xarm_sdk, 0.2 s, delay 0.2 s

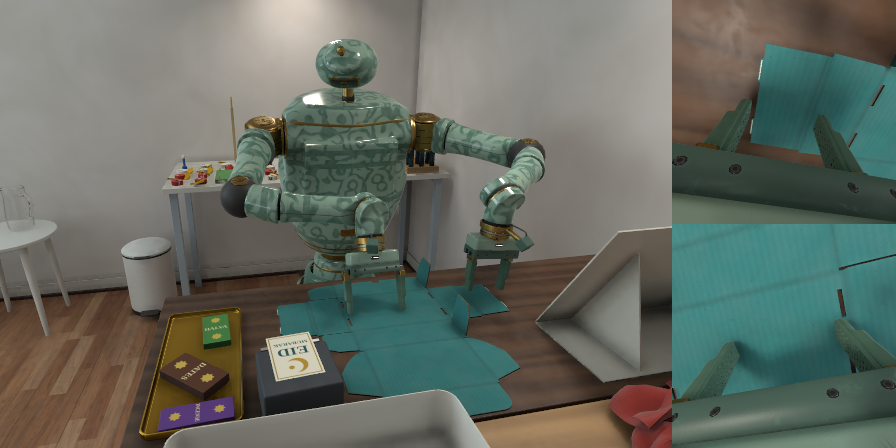R 570 -40 18, 40 0 -92, 0 -100 0, 107. L 564 222 38, 2 -8 -100, 0 -100 8, 70. Base. Camera 1383 -303 518, -92 19 -34, 21 98 0
right.set_servo_cartesian([570.0, -40.4, 17.5, 180.0, -23.8, 0.2])
right.set_gripper_position(826)
left.set_servo_cartesian([564.2, 222.1, 38.3, 175.3, -0.9, 0.0])
left.set_gripper_position(541)
base.move(0.0, 0.0, 0.0)

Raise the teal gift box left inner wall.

right.set_servo_cartesian([569.6, -40.3, 2.1, 179.7, -22.8, 0.0])
right.set_gripper_position(827)
left.set_servo_cartesian([565.7, 225.8, 25.4, 175.9, -0.5, 0.0])
base.move(-0.1, -0.1, 0.0)
